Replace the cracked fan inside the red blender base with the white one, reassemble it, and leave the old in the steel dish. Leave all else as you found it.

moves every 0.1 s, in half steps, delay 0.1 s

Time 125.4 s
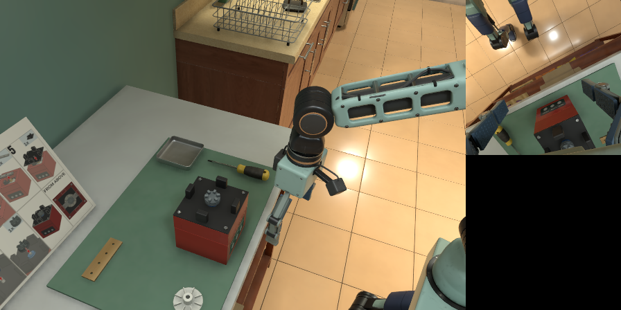C541 R538660384500600500443500418138e621564369

hold
R500496500
R500484500e500484500
R500470500e500468500
R500458500e500460500
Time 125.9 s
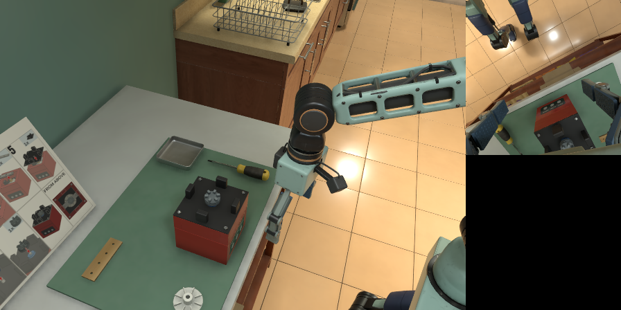C541 R538657384500600500443500418138e621563369

R500450500e503458501
R500450500e503458501
R500456500e500458500
R500458500e499458498
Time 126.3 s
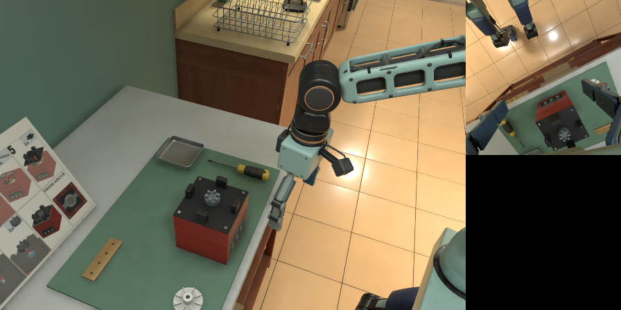C541 R539647384500600500443500418138e622554369

R500462500e499460498
R500462500e500460500
R500462500e500460500
R500462500e500460500
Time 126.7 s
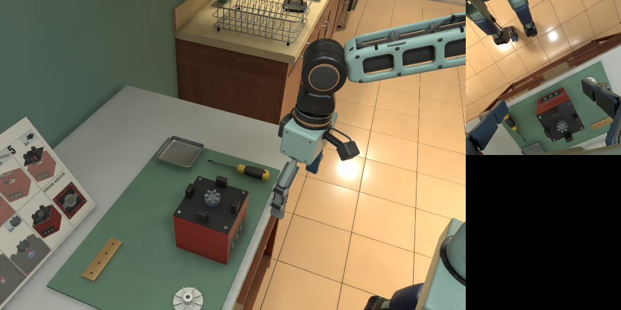C541 R538638384500600500443500418138e622545368

R500464500e498460501
R500472500e497460502
R500486500e497476499
hold
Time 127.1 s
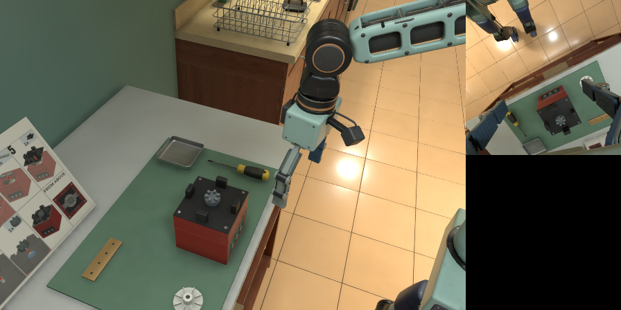C541 R538631384500600500443500418138e621536369

hold
hold
hold
hold
R499500503500502500500
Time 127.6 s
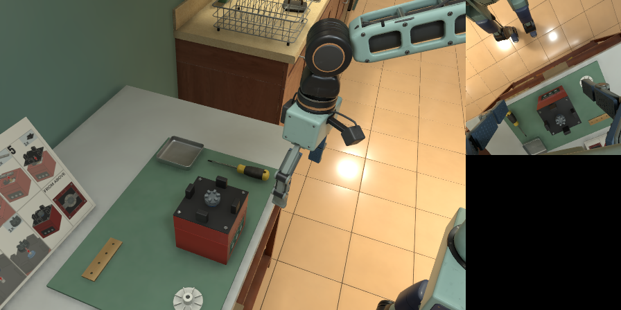C541 R538631384500600500443500418138e621535369

R500500507500510500500
R500498514500520500500
R501498523500532500500
R504498534502544499500e497500514
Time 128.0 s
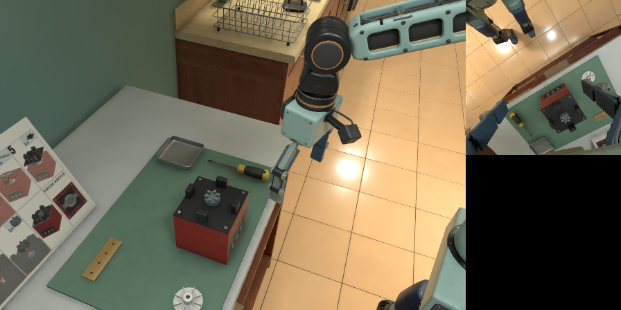C541 R538631386500600500435500424138e621535369

R505496543502554499500e498500518
R505496550500562500500e497502517
R506496552500568500500e498502518
R509494557500574500500e499502520
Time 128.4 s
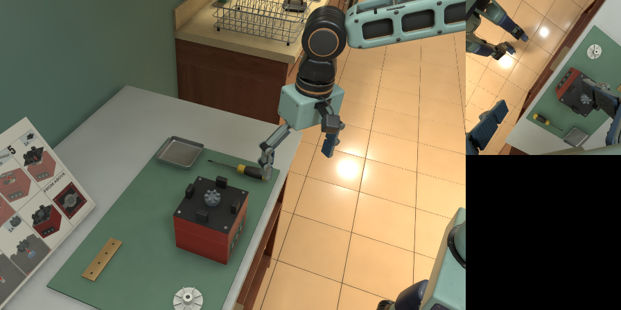C541 R539630395501600500412501453138e620536372

R512494560500578500500e502502521
R514494560502580499500e503502522
R516492559502580499500e506502523
R518492558501576502500e507502522
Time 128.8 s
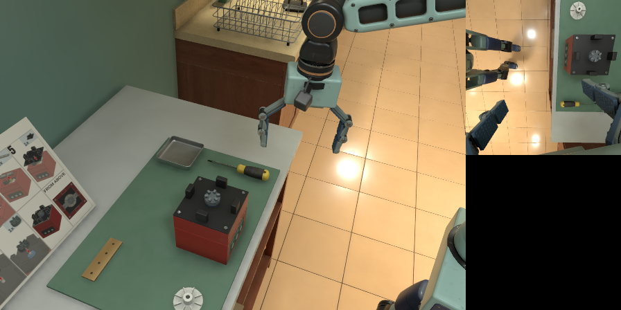C541 R542629409501600500402501518138e620536377

R517492554501570502500e509502520
R515492548501564502500e508502519
R516494542500556500500e507500514
R516494535500546500500e508500512
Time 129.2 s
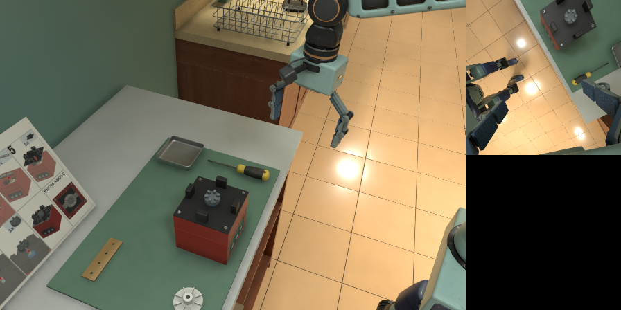C541 R546627420500600500424500565138e622537381

R511494527501534502500e507500510
R507496517500522500500
R503498508500510500500
R501500502500504500500
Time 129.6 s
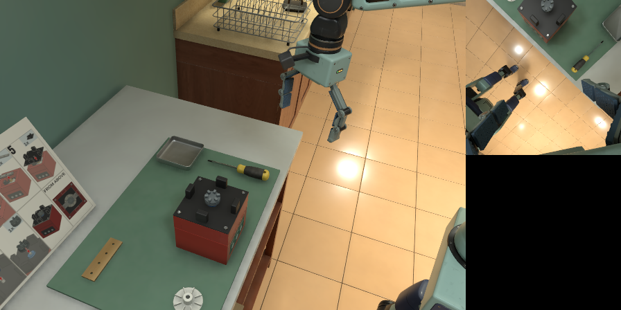C541 R549626425500600500441500580138e623537384

hold
hold
hold
B503501503
B513505511
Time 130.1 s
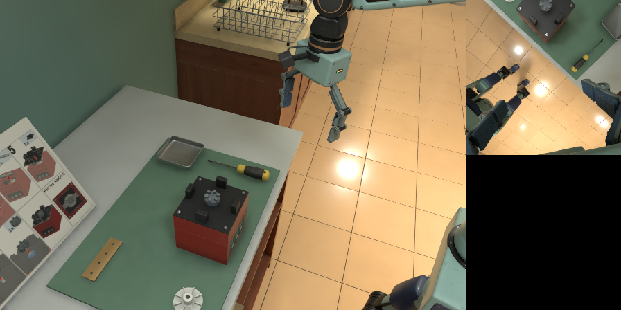C541 R549626425500600500441500581138e623537383

B527511523
B539516534
B548520542
B551521544
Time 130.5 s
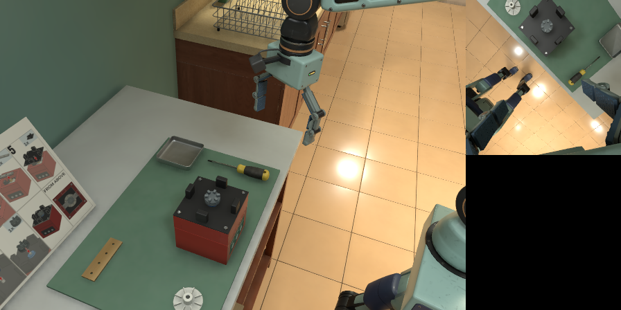C541 R530626420500600500435500576138e611536384

B550521543
B543518538
B533513530
B519508517
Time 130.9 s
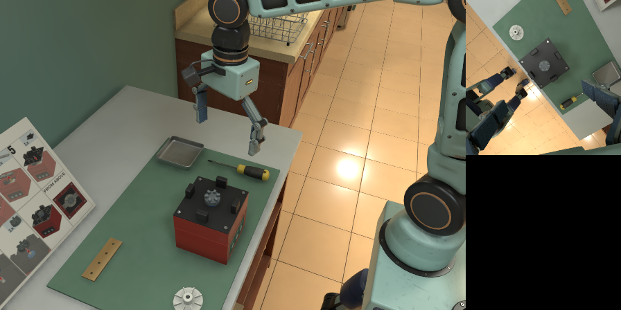C541 R501626409501600500426500567138e585537384

hold
hold
hold
hold
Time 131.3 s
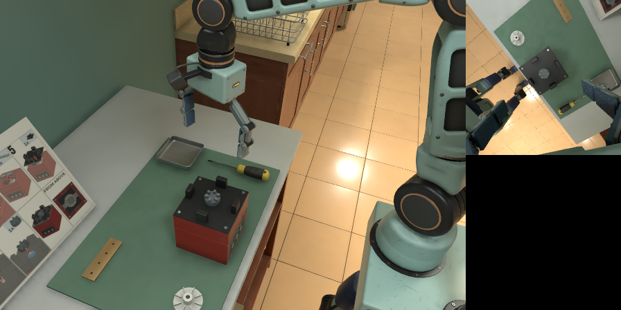C541 R498626407500600500425500566138e579537383

hold
hold
hold
R498524501500504500460
R496550500500510500460
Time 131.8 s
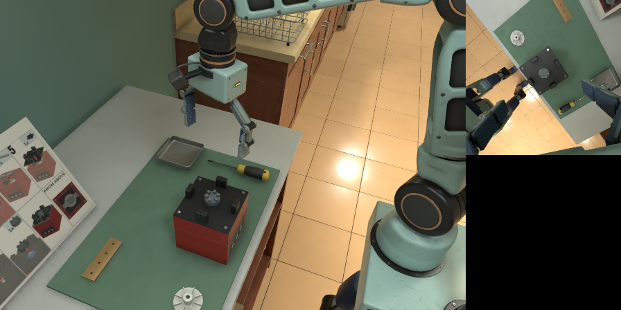C541 R498626407500600500425500566138e580537383

R493582498500516500460
R493604498501520502460
R493610498501520502460
R493600498500518500460
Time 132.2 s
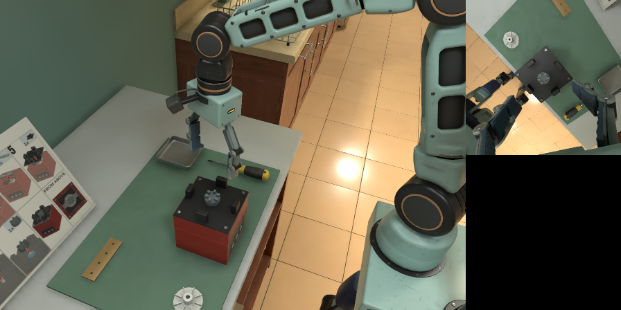C541 R496643407500600500433500574102e575539387

R495572498500510500460
R497544499
R502524499
R500512500
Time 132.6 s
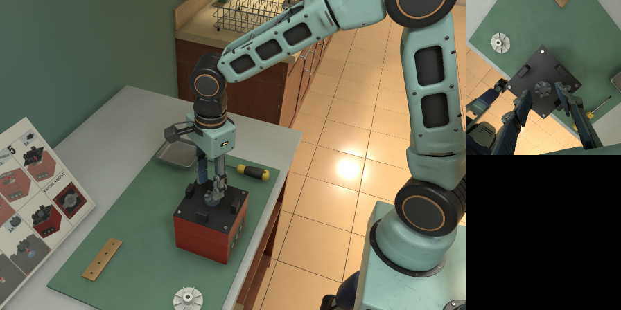C541 R495659407501600500439501579051e567542392

hold
hold
hold
R505514502
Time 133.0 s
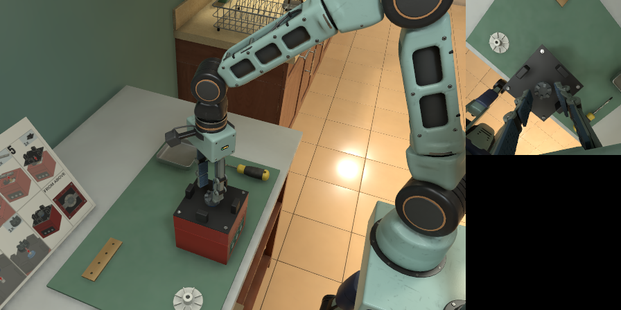C541 R495661407500600500439500579048e567542392

R510528503
R507530502500502500500e493508516
R502524499
R500516500
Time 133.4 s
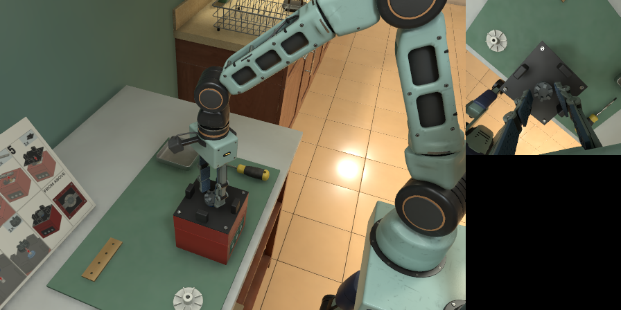C541 R496666407500600500439500579048e566543394

R500510500
hold
hold
hold
hold
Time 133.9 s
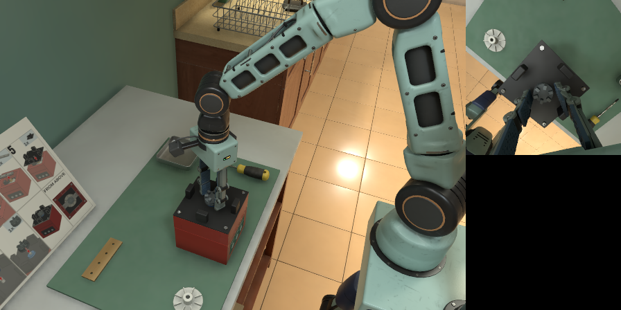C541 R496668407500600500439500580048e565544395

R500500500500500500460
R500500500500494500460
R500500500500474500460
R500500500500452500463
R500500500500442500500
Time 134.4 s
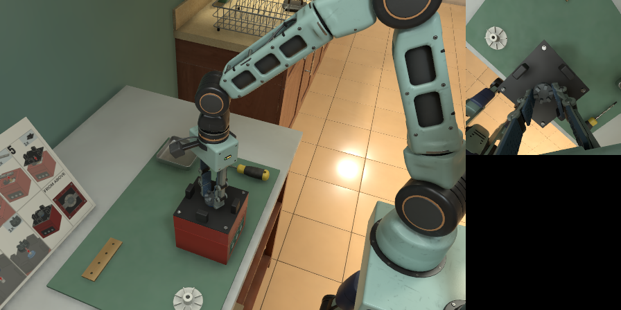C541 R497668407500600500433500574037e565544396

R500500500500440500500
R500500500500440500500
R500500500500436500500
R500500500500416500500e508506527
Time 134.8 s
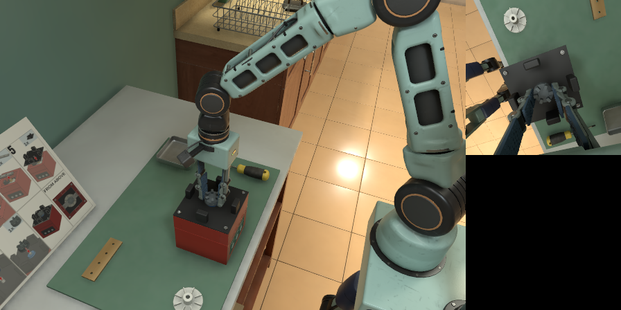C541 R497668407500600500410500543036e566545398

R500500500500396500500
R500500500500386500500
R500500500500384500500e510514537
R500500500500382500500
